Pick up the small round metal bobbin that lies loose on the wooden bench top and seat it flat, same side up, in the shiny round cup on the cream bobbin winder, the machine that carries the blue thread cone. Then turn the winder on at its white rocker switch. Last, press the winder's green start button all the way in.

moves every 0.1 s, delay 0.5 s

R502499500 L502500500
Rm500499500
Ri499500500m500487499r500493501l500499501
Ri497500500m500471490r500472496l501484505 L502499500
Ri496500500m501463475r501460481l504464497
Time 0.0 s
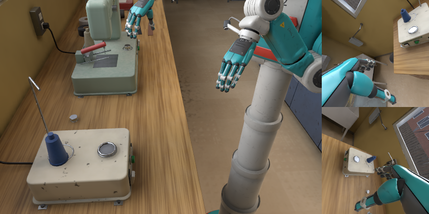C537 R487574432500600500433500425063t510492581i514569582m503570583r492570580l481569568e530553486 L537580378500600500567500575063t510508581i514431582m503430583r492430580l481431568e589579385

Rm501473472r502466465l505459479
Rm501488479r502484468l503474470
Rr501497481l501492475
Rm501499495r500500494l500500490
Rt500501500i500499500m500499496l500501495
R496499501498504501500t500507501i500490501 L503500499
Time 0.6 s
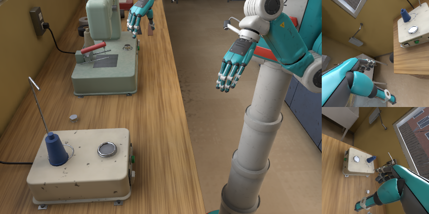C537 R487574432500600500433500425053t510492581i511569582m503541573r492543576l483551572e530553486 L537580378500600500567500575063t510508581i514431582m503430583r492430580l481431568e589579385

R488499503495510501500t500507501i500493501m500500499 L505500496
R482499505493515501500t500507500i500494500 L507499494
R480499505492517501500t500504500i500499500 L507499493
R480498505492517501500t500515501i501485500m500500499r500500499 L508500492
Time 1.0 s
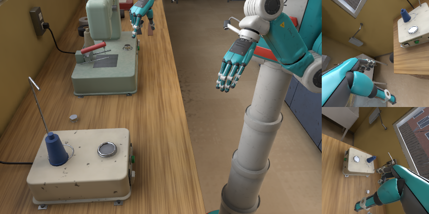C537 R487574432500600500433500425047t510492581i510569582m504529552r494527544l486525542e530553486 L537580378500600500567500575063t510508581i514431582m503430583r492430580l481431568e589579385

R480497506492516501500t500502500i500498500m500501500r500500499 L509500491
R480497506492516502500t501518499i501481498m500500499l501500499 L509499490
R480497505492517502500t500495499i500506499m500500501r500500501l501500500 L510499490
R480496505492517501500i500507500r500500501 L510500489
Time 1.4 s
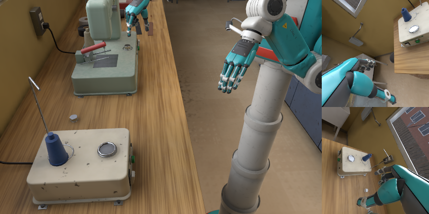C537 R482574433499600494424495435036t510499582i510561583m504529549r493527544l486526539e530554485 L538580376500600500567500575063t510508581i514431582m503430583r492430580l481431568e590580384

R480496506492517501500l500500501 L510500488
R481497506492516501500 L511500488e508500491
R481496505492516502500 L511500488
R481496505492517502500 L511499488
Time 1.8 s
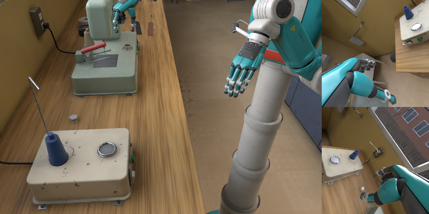C537 R472573435495598483411488456023t510508583i510552583m504529549r493526543l486526539e528556483 L541580372500600500567500575063t510508581i514431582m503430583r492430580l481431568e593580382

R480496505492517501500 L511499488
R480497505492517501500 L511500488e509499491
R481497505492516501500 L512500488e512497486
R481497505492516501500 L512499488e512497486
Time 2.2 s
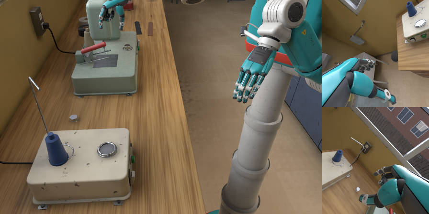C537 R463572437488596473403483481031t510503582i510559583m504529549r493526544l486526539e526558480 L545580368500600500567500575063t510508581i514431582m503430583r492430580l481431568e597580379

R481497505492517502500 L511499488
R480498505492517502500 L511500488
R480499505492516501500 L511500488
R481499505492516501500 L510500489
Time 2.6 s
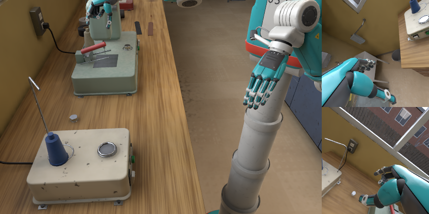C537 R453570439479592466402480508031t510503582i510559583m504529549r493526544l486526540e522559477 L549580362500600500567500575063t510508581i514431582m503430583r492430580l481431568e601580376

R481500504492517501500 L510499489
R481501503492517501500 L510499490
R481503503492517501500 L510500490
R481505503492517501500 L509500491
